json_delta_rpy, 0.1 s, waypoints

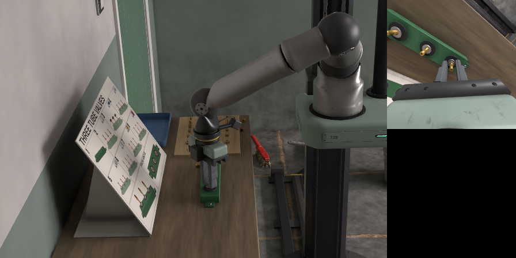R 341 -376 47, 0 0 -100, 79 61 0, 19. Base. Camera 1824 -294 893, -90 -7 -42, -5 100 -6

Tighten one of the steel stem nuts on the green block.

{"arm": {"position": {"x": -0.7, "y": 0.1, "z": -0.2}, "rotation": {"roll": 0.0, "pitch": 0.1, "yaw": 50.9}}, "base": {"forward": -0.3, "left": 0.0, "turn_left": 0.0}}
